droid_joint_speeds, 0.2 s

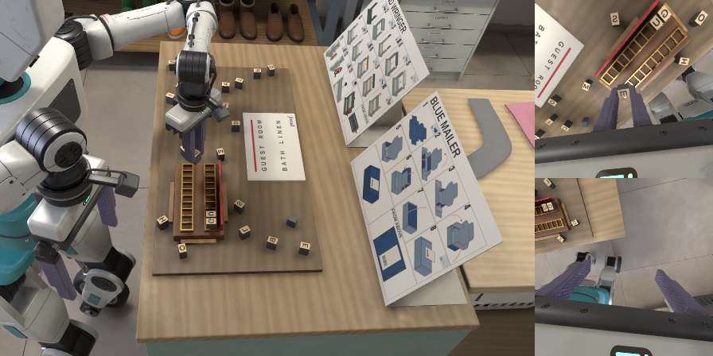R joints 142 50 -103 112 -49 103 -116, 329 -212 1177, 0 0 -100, 0 -100 0, 128. L joints 93 50 -79 124 100 -102 55, 353 195 1002, -2 4 -100, -35 -94 -3, 21. Torso joints 362. Base. Camera 639 -565 1893, -9 64 -76, 96 25 10

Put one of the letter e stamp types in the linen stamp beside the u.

[-0.02, 0.01, -0.01, 0.03, -0.02, -0.03, 0.01, 0.00, -0.07, -0.77, -0.07, -0.61, -0.27, -0.04, -1.50, 0.87, 0.012, 0.000, 0.000, 0.00]
